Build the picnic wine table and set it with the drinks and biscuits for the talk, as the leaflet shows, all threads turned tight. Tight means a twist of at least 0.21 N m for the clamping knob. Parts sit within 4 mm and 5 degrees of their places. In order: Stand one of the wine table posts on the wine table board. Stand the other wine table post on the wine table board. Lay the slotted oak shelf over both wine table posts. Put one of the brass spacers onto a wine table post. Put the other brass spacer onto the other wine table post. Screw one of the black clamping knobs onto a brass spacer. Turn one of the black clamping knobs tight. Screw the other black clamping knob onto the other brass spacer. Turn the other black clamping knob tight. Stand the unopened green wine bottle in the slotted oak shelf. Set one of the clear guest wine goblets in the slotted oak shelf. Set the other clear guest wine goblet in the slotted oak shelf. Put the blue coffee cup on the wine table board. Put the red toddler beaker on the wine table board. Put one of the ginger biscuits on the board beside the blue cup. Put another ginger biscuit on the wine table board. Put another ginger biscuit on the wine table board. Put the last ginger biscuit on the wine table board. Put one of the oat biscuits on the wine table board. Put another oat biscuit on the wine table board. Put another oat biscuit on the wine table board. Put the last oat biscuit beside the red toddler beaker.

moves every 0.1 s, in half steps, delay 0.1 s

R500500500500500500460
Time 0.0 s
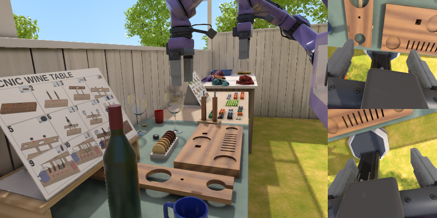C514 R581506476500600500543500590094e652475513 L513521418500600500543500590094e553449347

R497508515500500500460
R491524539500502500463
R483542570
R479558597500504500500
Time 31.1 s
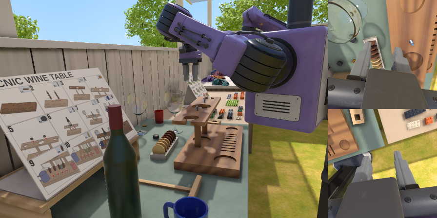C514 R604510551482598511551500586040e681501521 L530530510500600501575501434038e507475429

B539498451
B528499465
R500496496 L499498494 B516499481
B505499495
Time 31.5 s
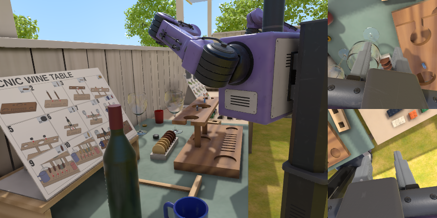C514 R615510563484598513563500577040e686501521 L535530534500600501564501423038e500475458

R497496495 B500499510
L499496494500498500500 B499499525
L496498497 B500499539
R495502503 B500499551
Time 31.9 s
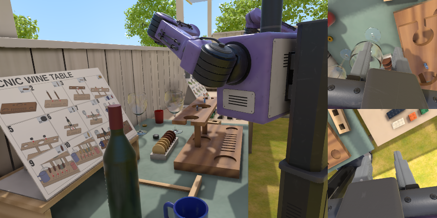C514 R609509563483598513560500580040e680500526 L531529531499600501567501426038e497475452

R494502501 L494502501 B500499562
L496500497 B500499570
R497498495 Le495506498 B500499575
B500499577
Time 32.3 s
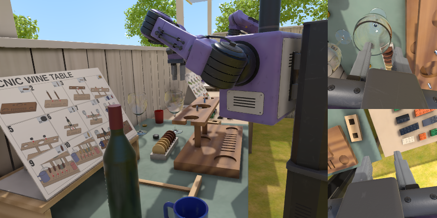C514 R582510564481598509545500590040e658500541 L511530518500600500580501440038e493475433

B500499577
R498500501 B501499575
B501499570
B501499563
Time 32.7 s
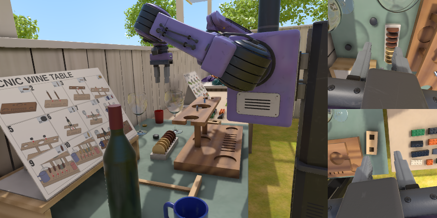C514 R555510560480598505526500596040e637500551 L494530500500600500590501456038e493476416

R502498499 B500499552
B500499540
R505500502 B500499526
L504500503 B501499512
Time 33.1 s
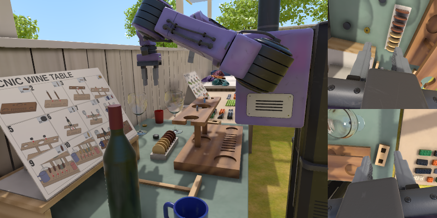C514 R532510551480598502510500600040e614500557 L482530482500600500596500472038e495476398

R505500504
L502500504
hold
hold
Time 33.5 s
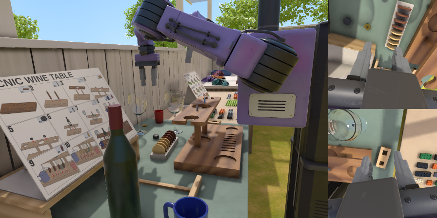C514 R531510551479598502509500600040e613500557 L482530482499600500596501473038e495476399

hold
L500514496502490499510 B500500500
L501530493502480499500
L501550488504468498500
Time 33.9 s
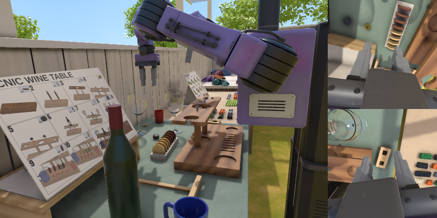C514 R531510551479598502509500600040e613500557 L482530482500600500597501474048e495476398

L499560485504460500500
L498566483504454500500
L498568483504452500500e486512478
L498568483504452500500
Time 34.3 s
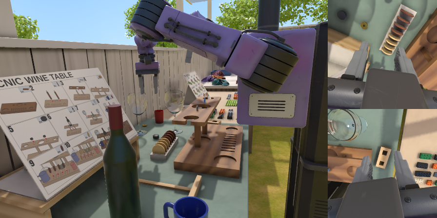C514 R531510551479598502509500600040e613500557 L482541479499600503600501499048e493477394

L496568484504454500500
L492566481505454502500
L491564482505454502500
L486560482505452502500e492510489
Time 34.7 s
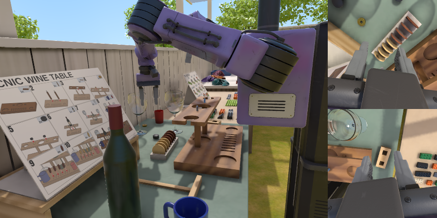C514 R531510551479598502509500600040e613500557 L481552476498600505597501526048e492479392

L481558485505452502500
L479556486505452502500
L476556485505452502500
L475554486504454503500
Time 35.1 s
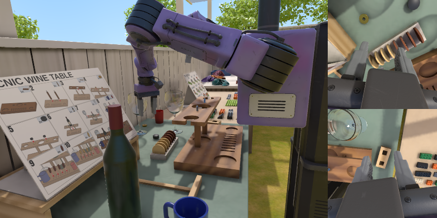C514 R531510551479598502509500600040e613500557 L478562474495600507586500552048e491480391

L475554486504454503500
L473554487504454503500e498512508
L471556488504452503500e497516511
L470556487504452503500e498516513
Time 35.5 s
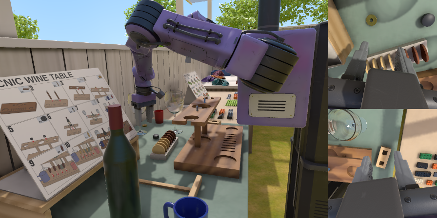C514 R531510551479598502509500600040e613500557 L474570472492599508571500571048e491481392

L471554488502454504500e500516516
L476550490502462504500
L482542492502470504500
L488528495501482502500
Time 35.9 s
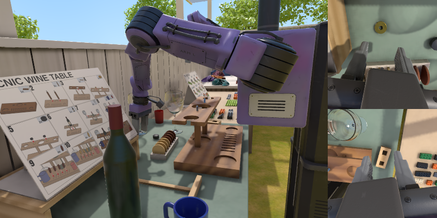C514 R531510551479598502509500600040e614500557 L469580470489599506550500587048e490484395

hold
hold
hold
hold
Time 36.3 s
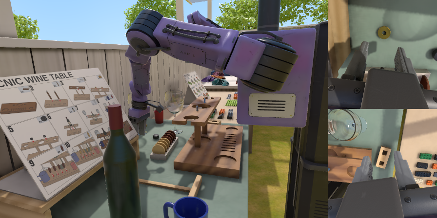C514 R531510551479598502509500600040e614500557 L468583469488599506542500591048e490485396

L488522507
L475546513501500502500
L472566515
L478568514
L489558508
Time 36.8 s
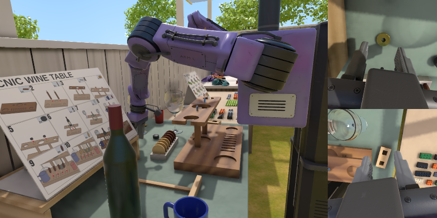C514 R531510551479598502509500600040e614500557 L465589471487599506542500591048e490490399

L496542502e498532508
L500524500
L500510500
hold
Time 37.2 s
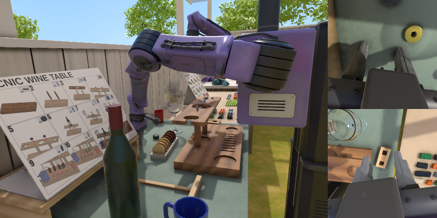C514 R531510551479598502509500600040e614500557 L463597472487599506542500591048e490496401

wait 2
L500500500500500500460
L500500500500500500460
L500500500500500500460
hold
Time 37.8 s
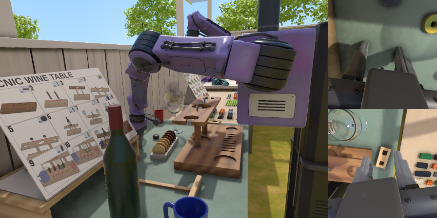C514 R531510551479598502509500600040e614500557 L463598472487599506542500591048e490497401

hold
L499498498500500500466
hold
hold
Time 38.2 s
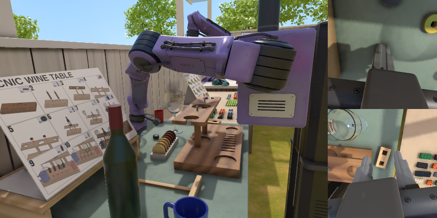C514 R531510551479598502509500600040e614500557 L463598472487599506542500591000e490497401

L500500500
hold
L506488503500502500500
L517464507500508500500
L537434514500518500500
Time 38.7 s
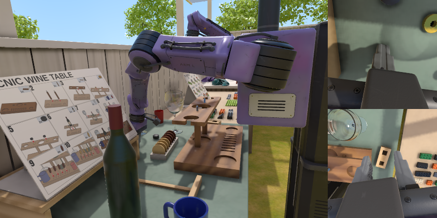C514 R531510551479598502509500600040e614500557 L464597472487599506543500590000e490497401

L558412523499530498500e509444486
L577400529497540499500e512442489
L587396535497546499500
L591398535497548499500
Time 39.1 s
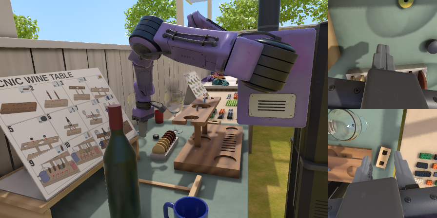C514 R531510551479598502509500600040e613500557 L475580477489599508561500579000e492486399

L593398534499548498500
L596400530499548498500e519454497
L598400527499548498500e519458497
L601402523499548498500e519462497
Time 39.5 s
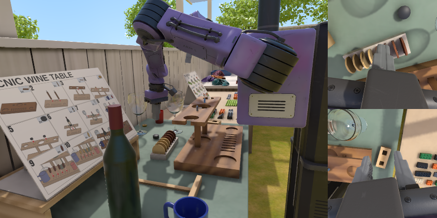C514 R531510551479598502509500600040e613500557 L491563482492599510580500560000e495477399

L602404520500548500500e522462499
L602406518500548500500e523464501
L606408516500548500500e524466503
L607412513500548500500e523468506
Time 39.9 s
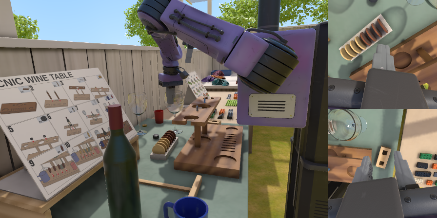C514 R531510551479598502509500600040e613500557 L508547486495599512594501535000e499470399

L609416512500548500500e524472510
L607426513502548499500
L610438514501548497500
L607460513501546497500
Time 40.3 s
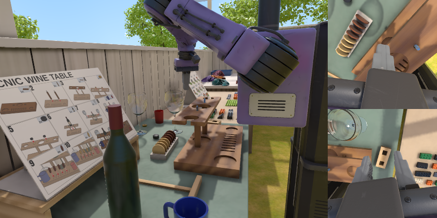C514 R531510551479598502509500600040e614500557 L526534488498599514600501508000e503466401

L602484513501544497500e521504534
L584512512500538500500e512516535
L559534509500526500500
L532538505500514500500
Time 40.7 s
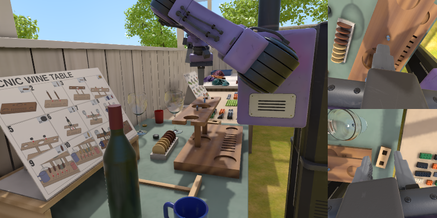C514 R531510551479598502509500600040e613500557 L540533490502599514599500487000e506466405

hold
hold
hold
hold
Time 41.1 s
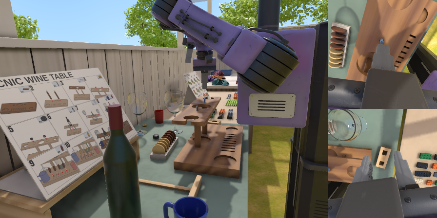C514 R531510551479598502509500600040e613500557 L543537490502599514598500482000e506468408

hold
L474510498502494499540
L444520498504486498540
L410534496504478500530e465518469
L386540495506472499500e460524463
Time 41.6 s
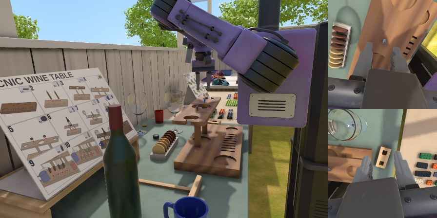C514 R531510551479598502509500600040e614500557 L538539490502599515599500487048e503470405

L375546495506468499500e457530462
L372550494506466499500e461530464
L372554494507466501500e465530469
L375558495507466501500e470532473
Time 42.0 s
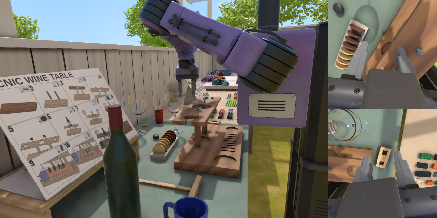C514 R531510551479598502509500600040e613500557 L520546490500598518600499503048e498474401

L376564494505464502500e473536478
L379568494505464502500e475540486
L384574494506466503500e477542492
L386578495506468503500e479544495
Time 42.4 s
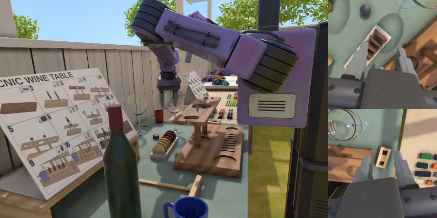C514 R531510551479598502509500600040e613500557 L497558489495598521597499525048e492481396

L386580495506468503500e483548502
L387580497504468503500e486554508
L387578497504468503500e488558511
L393576499504468503500
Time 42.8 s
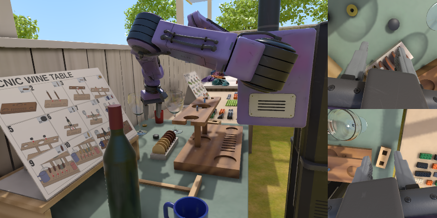C514 R531510551479598502509500600040e614500557 L480570488491597523591499541048e490488396

L408566497505474504500
L428552498504480503500
L458530498504488503500
hold
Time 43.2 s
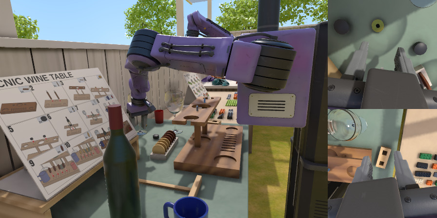C514 R531510551479598502509500600040e614500557 L463582487486596523583499556048e489498399

L496502500501498502500
hold
hold
hold
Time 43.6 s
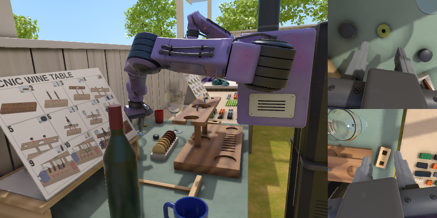C514 R531510551479598502509500600040e614500557 L461583487485596523582499557048e489498399

L491512514
L483526527
L475546538
L475556538
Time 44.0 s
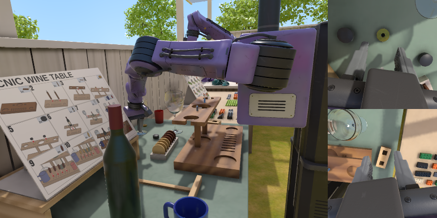C514 R531510551479598502509500600040e614500557 L459587491485596523582499557048e490502404

L481556528
L489548517
L495536507499500503500
L498528501
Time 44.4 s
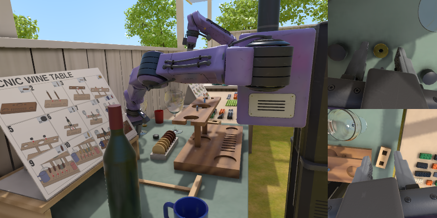C514 R531510551479598502509500600040e613500557 L457595495485596523582500557048e493511409

L500516500
L500510500
hold
hold
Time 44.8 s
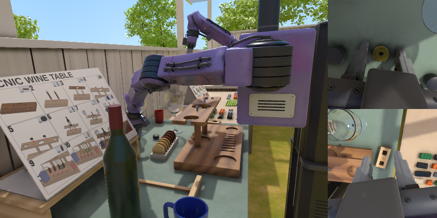C514 R531510551479598502509500600040e613500557 L457597495484596522582500557048e494512410

hold
L500498500500498500460
L500498500500498500460e499504494
L500500500500500500469
L499500498
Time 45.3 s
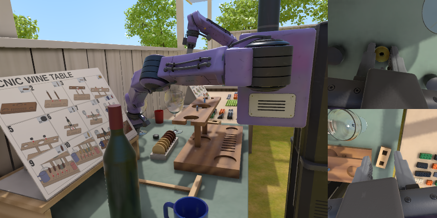C514 R531510551479598502509500600040e614500557 L457597495484596522582500558025e494512410

hold
hold
L503496501
L513476500500502500500
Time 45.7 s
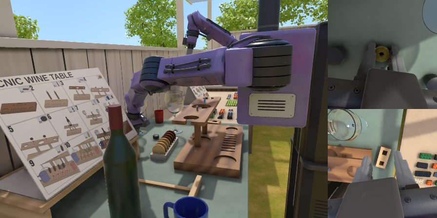C514 R531510551479598502509500600040e614500557 L456597495484596522582500557025e494513410

L528450501500508500500
L551422502499516498500
L575406505499522498500
L592400503499526498500e490422469
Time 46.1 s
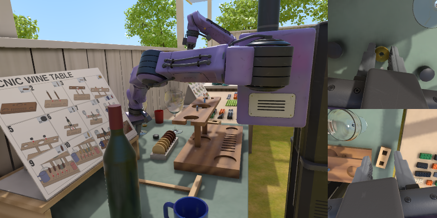C514 R531510551479598502509500600040e614500557 L460591495485596523584500554025e492507408

L602400504499528498500e496426471
L604402503499530498500e501432477
L605404501499530498500e506434481
L608406499497528499500e510436481
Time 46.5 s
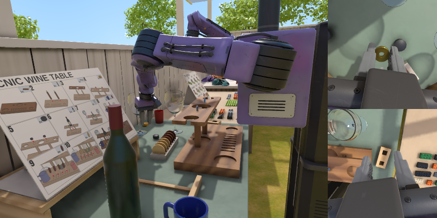C514 R531510551479598502509500600040e614500557 L476574496489596525591500541025e491494403

L612406497499528498500
L611408495499528498500
L613410494499530498500
L613414491500530500500e519450492
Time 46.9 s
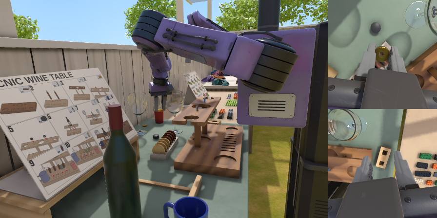C514 R531510551479598502509500600040e613500557 L496557495494596526597500523025e494480400

L615416491500530500500e520454494
L617418490500528500500e520458496
L617418490499528498500e525458500
L621424489499530498500e527460504
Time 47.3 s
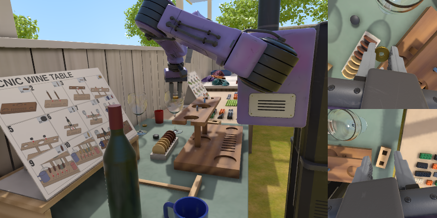C514 R531510551479598502509500600040e614500557 L515543494498596527600501507025e497473399

L621432489500530500500e529466507
L617456490500528500500e525474514
L605480489502526499500e521486518
L578512492502518499500e512498518
